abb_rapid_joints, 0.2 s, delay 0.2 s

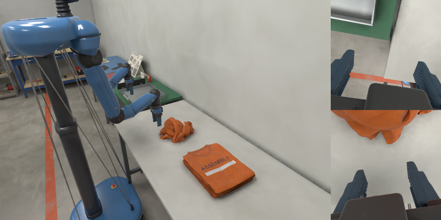R joints -19 7 95 0 -101 19, 456 -88 141, 0 0 -100, 0 -100 0, 63. L joints 30 10 104 0 -114 -30, 434 417 216, 0 0 -100, 0 -100 0, 94. Torso joints 830. Base. Camera -55 -1251 902, 40 79 -46, 88 -47 -5
T_ROB_R: MoveAbsJ [-18.8,6.6,94.8,-0.1,-101.4,18.8], vmax, fine, tool0;
T_ROB_R: g_MoveTo 63.2;
T_ROB_L: MoveAbsJ [29.6,10.5,103.6,0.0,-114.1,-29.6], vmax, fine, tool0;
T_ROB_L: g_MoveTo 94.0;
Set_torso [830.1];
Set_base [0.0,0.0,0.0];

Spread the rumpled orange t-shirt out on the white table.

T_ROB_R: MoveAbsJ [-19.0,3.1,91.2,-0.2,-94.5,19.0], vmax, fine, tool0;
T_ROB_R: g_MoveTo 60.2;
T_ROB_L: MoveAbsJ [29.6,10.5,103.4,0.0,-114.0,-29.6], vmax, fine, tool0;
